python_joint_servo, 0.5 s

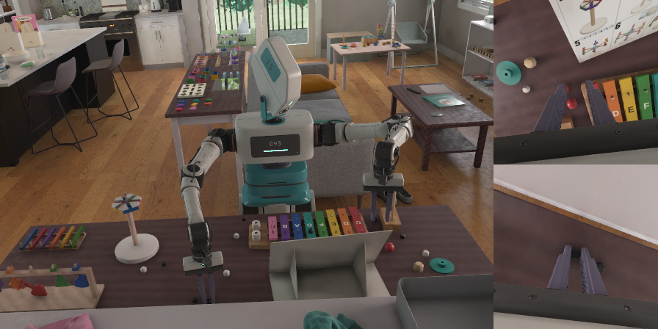R joints 88 19 -104 34 -79 72 2, 677 -267 757, 14 3 -99, 20 -98 0, 17. L joints 117 55 -107 86 105 -96 21, 495 350 934, 0 0 -100, -16 -99 0, 37. Torso joints 249. Base. Camera 1806 -52 1830, -89 -4 -45, -1 100 -7
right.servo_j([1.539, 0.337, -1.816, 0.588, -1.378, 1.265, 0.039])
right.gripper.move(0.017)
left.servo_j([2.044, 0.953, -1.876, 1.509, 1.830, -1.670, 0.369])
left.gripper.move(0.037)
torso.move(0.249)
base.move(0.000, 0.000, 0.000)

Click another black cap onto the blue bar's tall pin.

right.servo_j([1.609, 0.379, -1.815, 0.692, -1.383, 1.313, 0.098])
right.gripper.move(0.001)
left.servo_j([2.045, 0.954, -1.876, 1.511, 1.829, -1.670, 0.370])
